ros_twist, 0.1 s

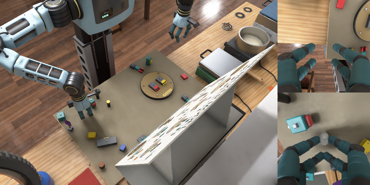R 318 -349 908, 0 0 -100, 97 -23 0, 12, tips 19 -14 129, 19 15 131, -19 5 127, -19 -5 127. L 343 237 1045, 0 0 -100, 4 -100 0, 34, tips 18 25 131, 19 -25 131, -19 -25 131, -19 25 131. Base. Camera 853 -526 1796, -42 40 -81, 67 74 2

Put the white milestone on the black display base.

right_twist: {linear: {x: 0.056, y: 0.115, z: 0.126}, angular: {x: 0.00, y: -0.01, z: 0.22}}
right_gripper: {position: 0.000}
right_thumb: {thumb_x: 0.000, thumb_y: 0.000, thumb_z: 0.000}
right_index: {index_x: 0.000, index_y: 0.000, index_z: 0.000}
right_middle: {middle_x: 0.000, middle_y: 0.000, middle_z: 0.000}
right_ring: {ring_x: 0.000, ring_y: 0.000, ring_z: 0.000}
left_twist: {linear: {x: 0.000, y: 0.000, z: 0.000}, angular: {x: 0.00, y: 0.00, z: 0.00}}
left_gripper: {position: 0.034}
left_thumb: {thumb_x: 0.000, thumb_y: 0.000, thumb_z: 0.000}
left_index: {index_x: 0.000, index_y: 0.000, index_z: 0.000}
left_middle: {middle_x: 0.000, middle_y: 0.000, middle_z: 0.000}
left_ring: {ring_x: 0.000, ring_y: 0.000, ring_z: 0.000}
cmd_vel: {linear: {x: 0.000, y: 0.000}, angular: {z: 0.00}}
